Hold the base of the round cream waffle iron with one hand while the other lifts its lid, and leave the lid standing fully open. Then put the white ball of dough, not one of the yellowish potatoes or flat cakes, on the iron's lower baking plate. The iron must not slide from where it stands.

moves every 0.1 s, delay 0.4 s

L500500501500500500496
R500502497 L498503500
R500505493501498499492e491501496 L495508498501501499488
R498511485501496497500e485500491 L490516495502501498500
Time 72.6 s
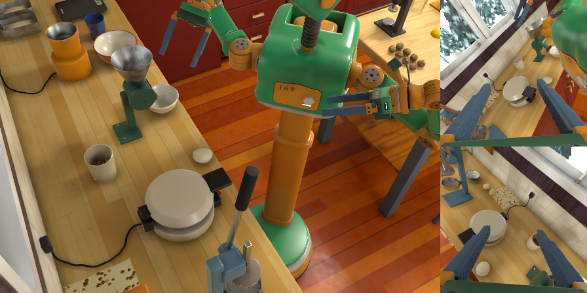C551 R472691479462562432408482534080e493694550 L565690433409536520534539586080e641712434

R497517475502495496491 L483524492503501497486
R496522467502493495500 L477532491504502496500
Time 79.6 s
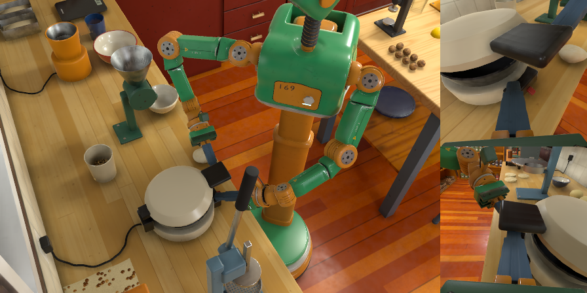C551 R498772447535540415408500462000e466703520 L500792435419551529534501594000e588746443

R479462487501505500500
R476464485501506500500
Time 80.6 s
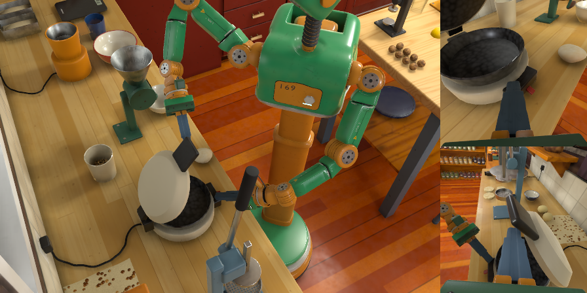C551 R478734437520546414403500477000e478673524 L500792435419551529534501594000e589746443

R459487472500514500500
R459491472499514500500
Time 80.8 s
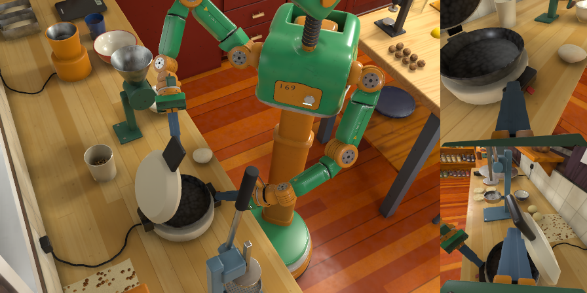C551 R470728433513549414401500485000e479669520 L500792435419551529534501594000e589746443

R462495475499513501500
R466498479499512501500
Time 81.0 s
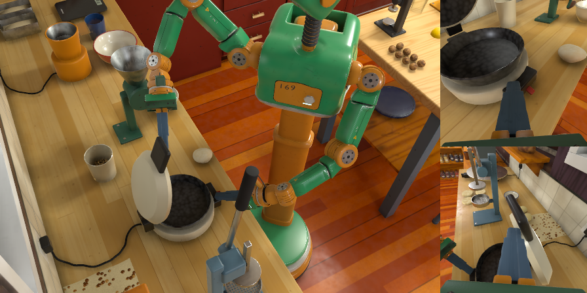C551 R460723427504550413400500496000e480665512 L500792435419551529534501594000e589746443

R471499484499510500500
R476501488499508500500
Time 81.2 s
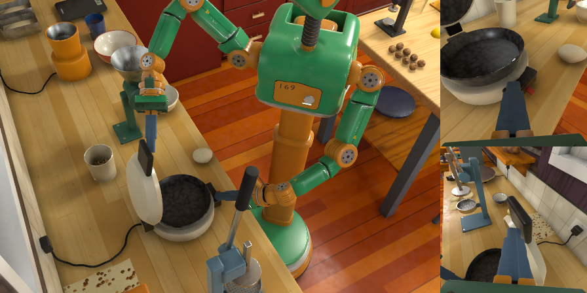C551 R454720422498550413400501503000e479665509 L500792435419551529534501594000e589746443

R481502491500506501500
R485502494500505501500
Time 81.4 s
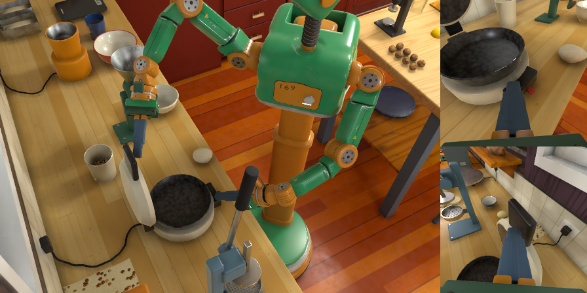C551 R447719417490550414401500511000e478665504 L500792435419551529534501594000e589746443

R489502496
R493502497500502500500
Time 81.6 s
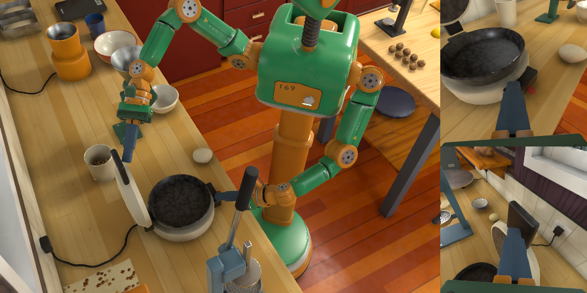C551 R441719413485549414402501518000e477666500 L500792435419551529534501594000e589746443

hold
R496501498
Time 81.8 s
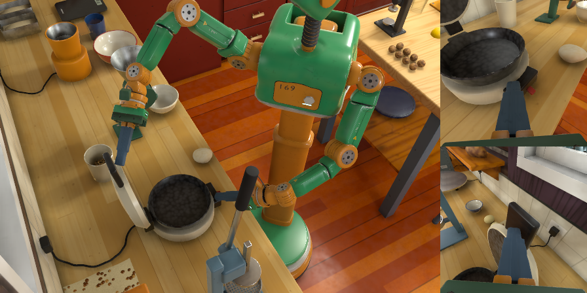C551 R437719411480549415403500523000e477667496 L500792435419551529534501594000e589746443

hold
hold
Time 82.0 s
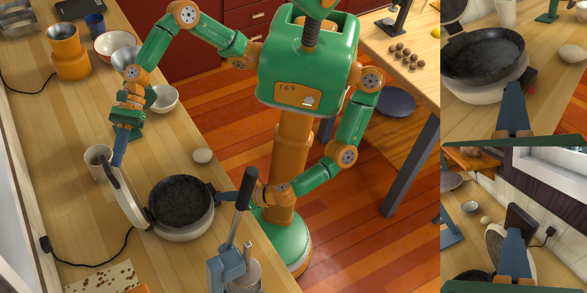C551 R436719410479549415403500524000e477667496 L500792435419551529534501594000e589746443

R501501500
R506500502500500500510
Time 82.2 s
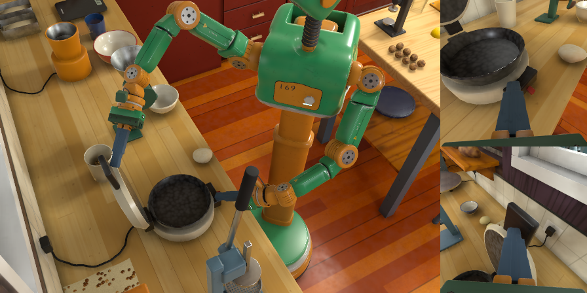C551 R435719410478549416403500525000e477667495 L500792435419551529534501594000e589746443

R512502506499499499506 L502509500
R517505509498498497509 L504506500499500497500
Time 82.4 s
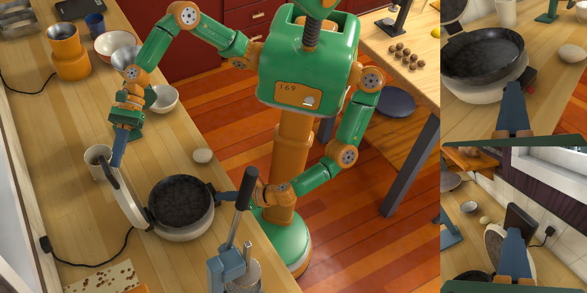C551 R435719410479549416403500525000e477667495 L500792435419551529534501594000e589746443

R520513512497496494500 L506501499500500498500
R522520515495494492515e486522529 L508494498500500499510
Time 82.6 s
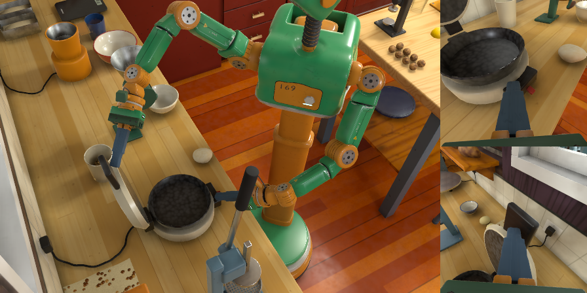C551 R436719411478549416403500525000e477667497 L500792435419551529534501594000e588746443

R523528516494492490500e483531528 L511485497500500500507
R526533516493491489511 L517479497500500501529
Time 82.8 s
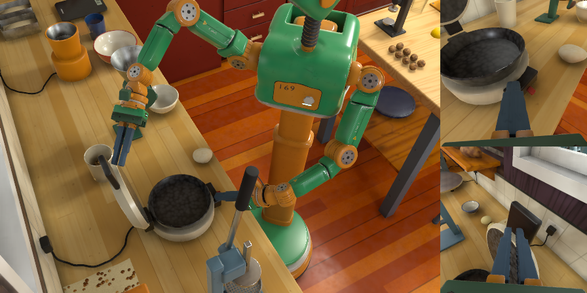C551 R438719412479549415403501525005e477667499 L500792435419551529534501594000e589746443

R529536516494491489500 L525476495499501500500
R533537516496491489513 L530476491499501499540
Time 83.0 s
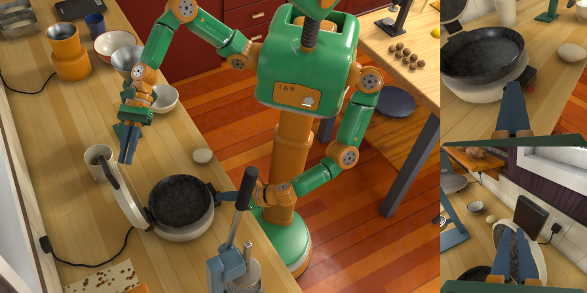C551 R442721415483548414403505522008e475669505 L501792435419551529534500594000e590747443

R534537517498493491500 L530478488500502498540
R533537519500495493512 L527482488500502498540
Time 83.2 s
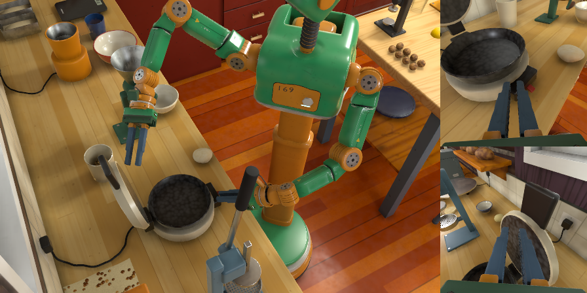C551 R447729418493543410402516515026e470680514 L503788433419551529534500594004e597747441

R531537523502496494500 L521487492500502499540
R528536528504498496512 L514491496500501499536
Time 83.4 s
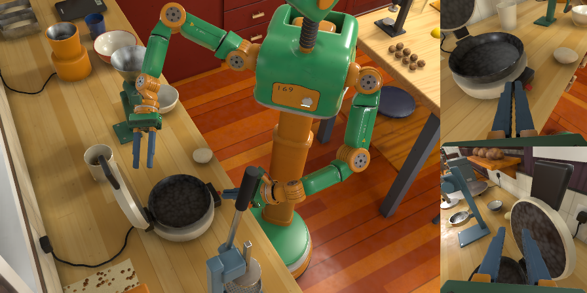C551 R451735421500540408403522509028e468684516 L507784432419552529534501594004e600747440

R525534533505500497500 L507495499
R523532536506501498510
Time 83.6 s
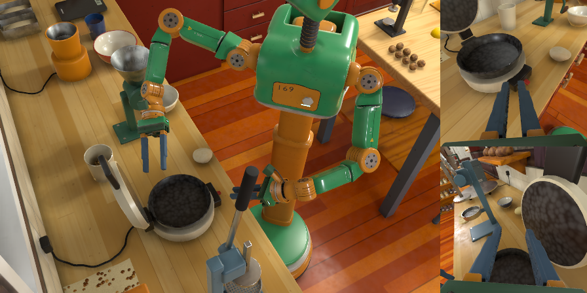C551 R458743425508538408404529504041e467689517 L514779430420553529535501594025e605745438

R520530539507503499500
R518528541508506500504
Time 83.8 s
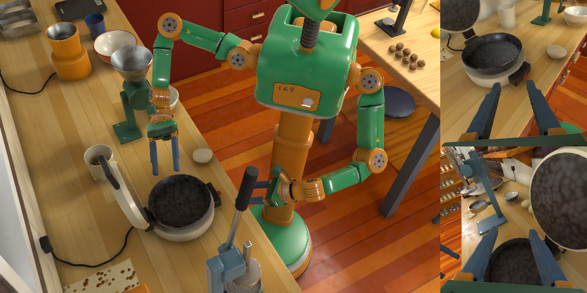C551 R465751429512537408406534501053e466692518 L518776427421554530536500593047e609744437

R515526543508508502500
R512524544508510504500
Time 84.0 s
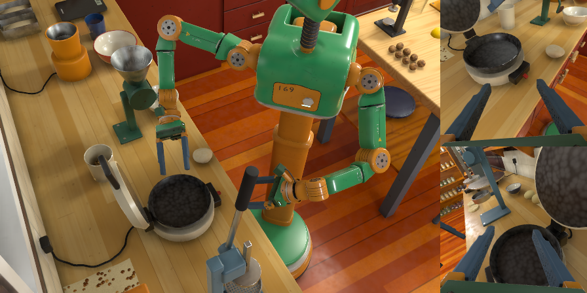C551 R470758436513540409407536502065e467693519 L520775427422555530536500593080e610743436

R510522544508511505500
R509520543509512507500
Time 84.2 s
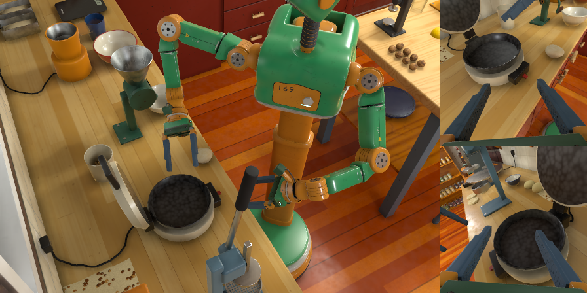C551 R474765444511543411407536506075e467693520 L520775427422555530536500593080e610743436

R509519540509512508500
R510518538510512508500
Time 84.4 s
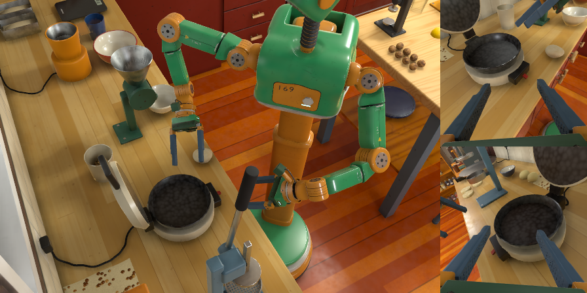C551 R477772456502549413407533516079e467695520 L520775427422555530536500593080e609743436

R513516535510513508500
R516516532510513508500
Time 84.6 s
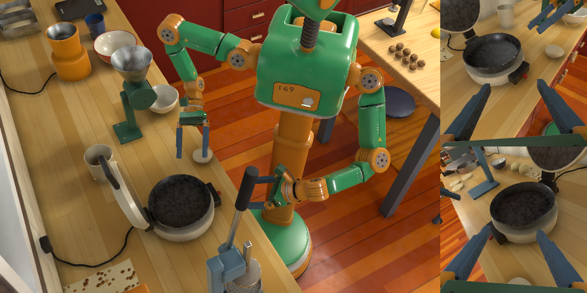C551 R479775463495552415408530524079e466696520 L520775427422555530536500593080e609743436

R519515527510512506500
R519512521508510505500
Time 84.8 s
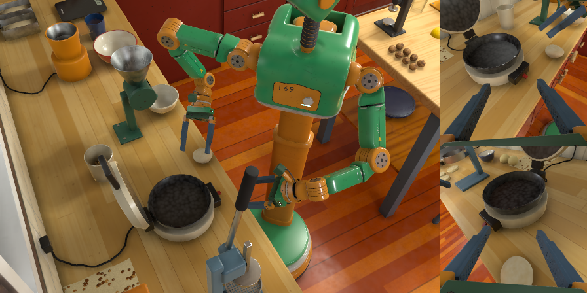C551 R481779471484557419409522534079e466701520 L520775427422555530536500593080e609743436

R515509514506508504500
R511506509504505502500
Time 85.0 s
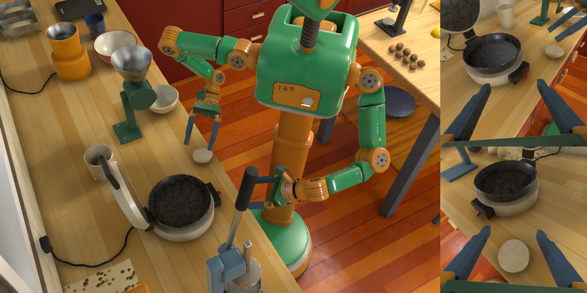C551 R483782479473561425411514544079e466709520 L520775427422555530536500593080e609743436

R506503505502503500500
hold
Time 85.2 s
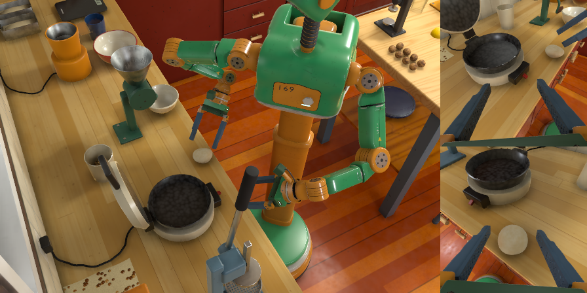C551 R487785484464564432415507552079e468719520 L520775427422555530536500593080e609743436

hold
hold
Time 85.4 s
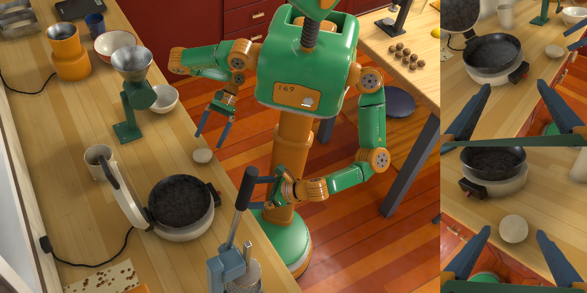C551 R490787487457565437418502557079e471726520 L520775427422555530536500593080e609743436

R501500501
R502500502
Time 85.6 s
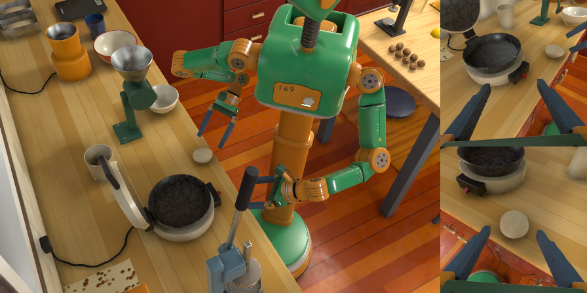C551 R492788488456566440419500559079e472729520 L520775427422555530536500593080e609743436

R503499503
R502499503
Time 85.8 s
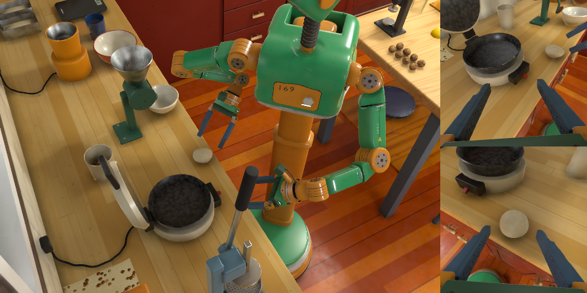C551 R491788489456567440420501560079e472729520 L520775427422555530536500593080e609743436

hold
hold
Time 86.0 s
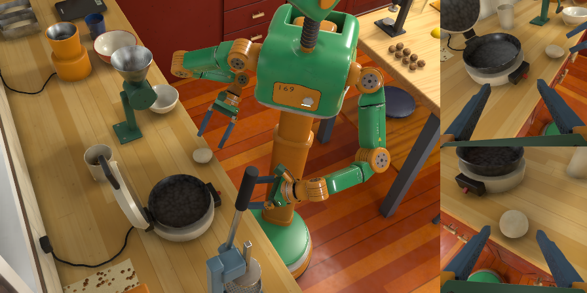C551 R491788489456566440420501559079e472729520 L520775427422555530536500593080e609743436

hold
R500503499
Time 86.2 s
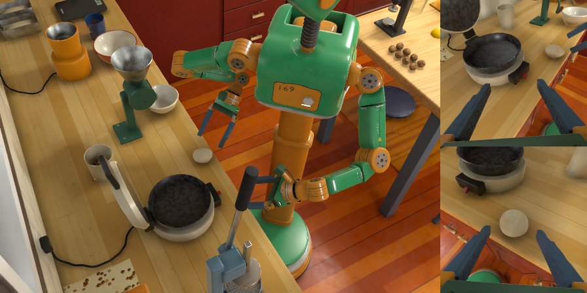C551 R492788489456567440420501559079e472729520 L520775427422555530536500593080e609743436

R498506496
R495510492
R492513489
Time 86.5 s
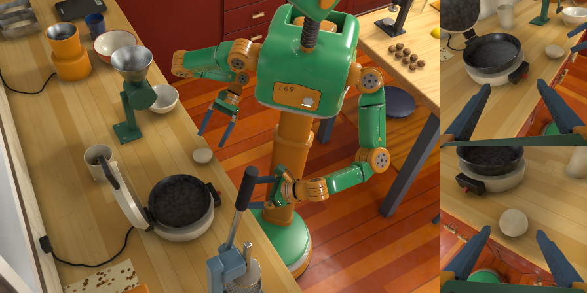C551 R492788489456567440420501559079e472729520 L520775427422555530536500593080e609743436

R491516488
R491516487
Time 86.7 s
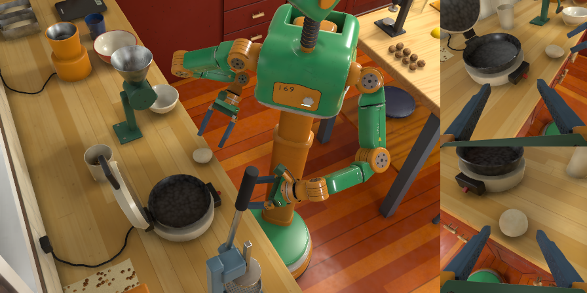C551 R491789489456567440420501559079e472729520 L520775427422555530536500593080e609743436

R493514489
R495511492
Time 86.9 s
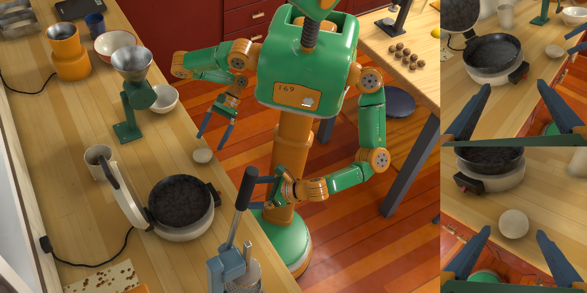C551 R490791487456566440420501560079e472729519 L520775427422555530536500593080e609743436

R497507495 L502500501
R498504497
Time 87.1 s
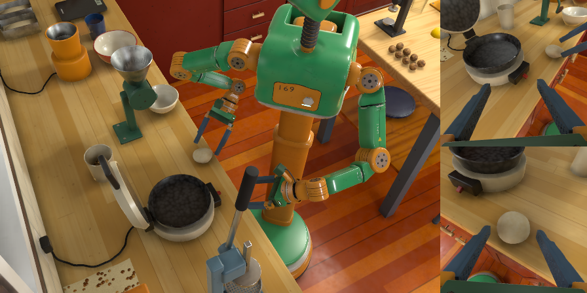C551 R487795484456566440420501560079e471729517 L520775427422555530536500593080e609743436

hold
hold
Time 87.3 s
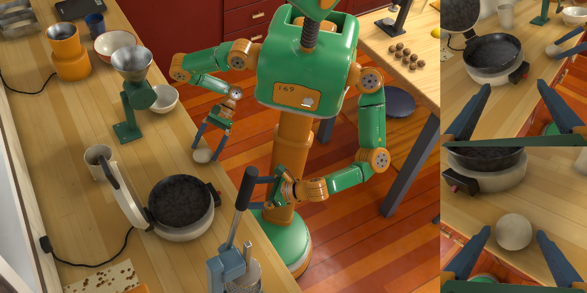C551 R485798481456566440420501560079e471730516 L520775427422555530536500593080e609743436

R501500501
R501500501500499500466
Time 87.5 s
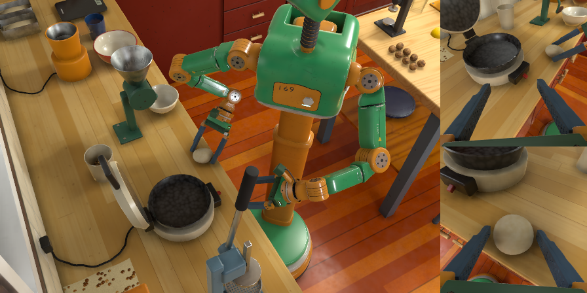C551 R485799480456566440420501560079e471730516 L520775427422555530536500593080e609743436

hold
hold
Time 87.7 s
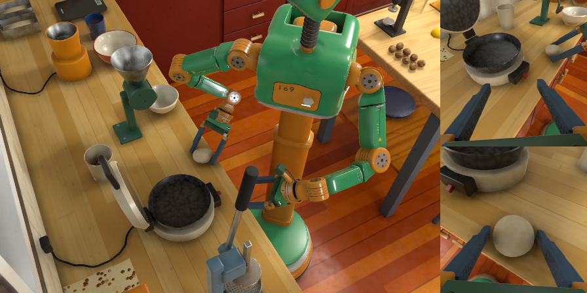C551 R484800480456566440420501560079e471730516 L520775427422555530536500593080e609743436

hold
hold
hold
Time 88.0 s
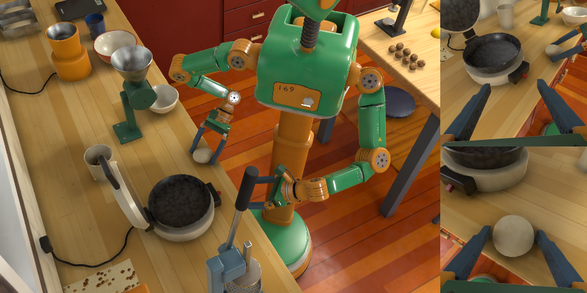C551 R484800480456566440419501559079e471729516 L520775427422555530536500593080e609743436

R501500500
hold
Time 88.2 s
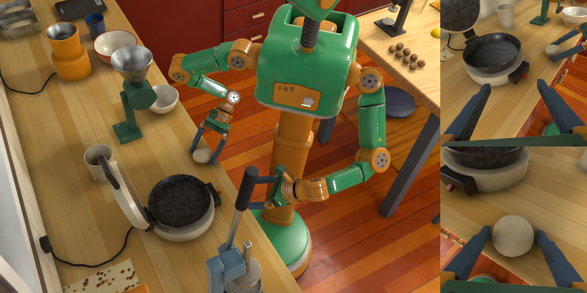C551 R484800480456567439419501559079e471729516 L520775427422555530536500593080e609743436

hold
hold
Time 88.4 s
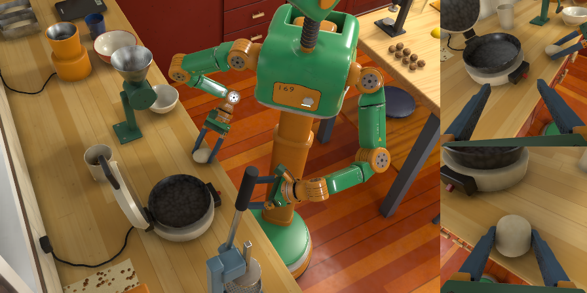C551 R484800480456567439419501559047e471729516 L520775427422555530536500593080e609743436

R501495501
R501489500500501501500
R500483497499501502500
R497478494497502504500
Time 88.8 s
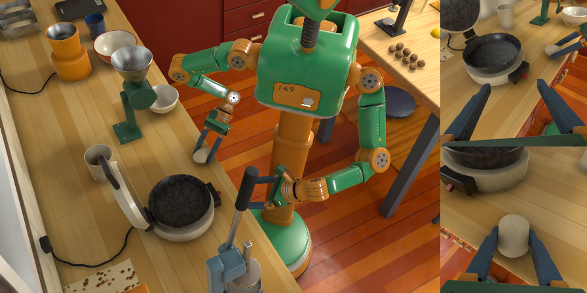C551 R484800480456567439419501559046e471729516 L520775427422555530536500593080e609743436

R494475488494504506500
R490474481492506508500
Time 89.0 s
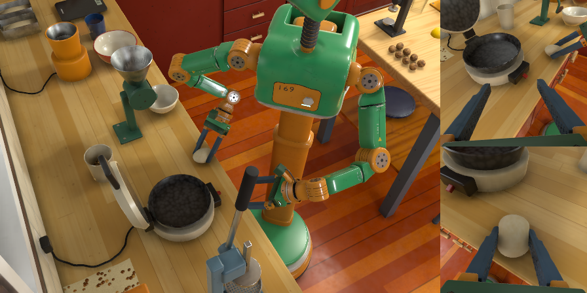C551 R484799480456567439419501559046e471729516 L520775427422555530536500593080e609743436

R487475473490507510500
R484477466490508511500
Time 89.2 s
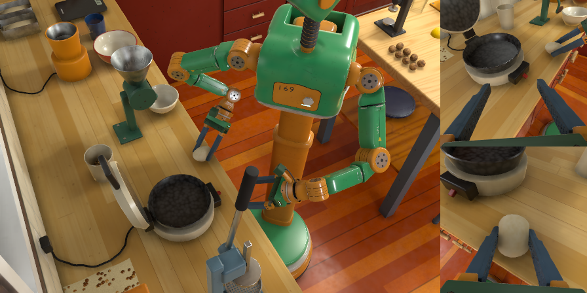C551 R484796479455566440420500560046e470727516 L520775427422555530536500593080e609743436

R483479461492508509500
R483481457495507505500e498505478
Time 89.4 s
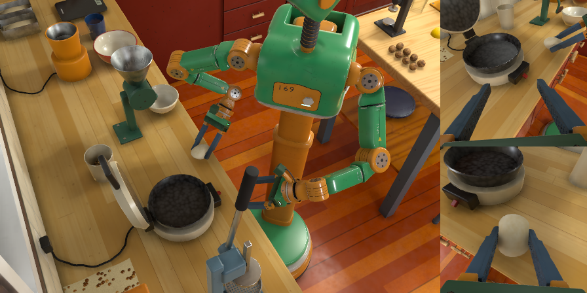C551 R483790477451562439421499562046e470727516 L520775427422555530536500593080e609743436

R484484455499505501500
R485488454502503497500
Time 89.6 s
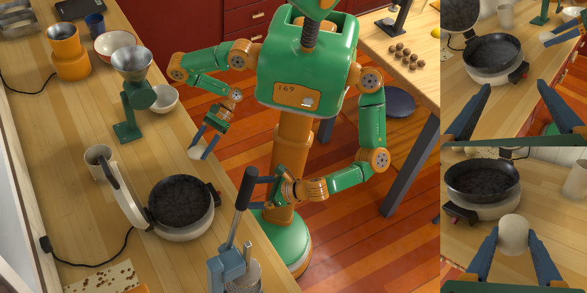C551 R480785471444554438425498566046e470728515 L520775427422555530536500593080e609743436

R488492456506501493500
R491495461509499490500
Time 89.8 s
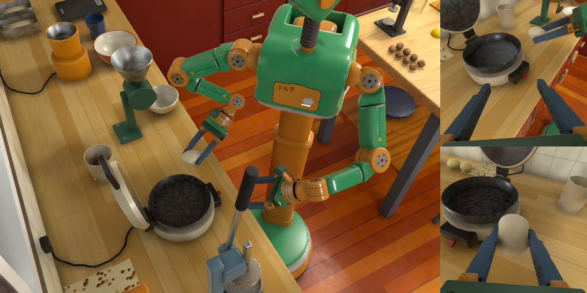C551 R476781462436547439429497571046e471731512 L520775427422555530536500593080e609743436

R495498467510498488500
R499499473510497486500
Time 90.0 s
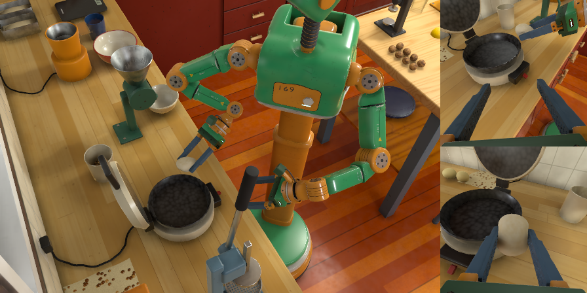C551 R472777452433546441433497574046e470731506 L520775427422555530536500593080e610743436

R502500479510497486500
R503501484510497486500
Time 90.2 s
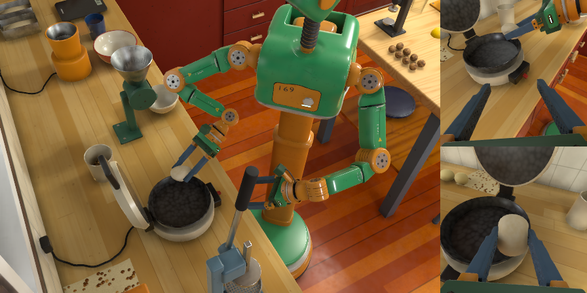C551 R469776442434552445434496575046e468729502 L520775427422555530536500593080e610743436

R505506489509497487500
R505510493506497490500
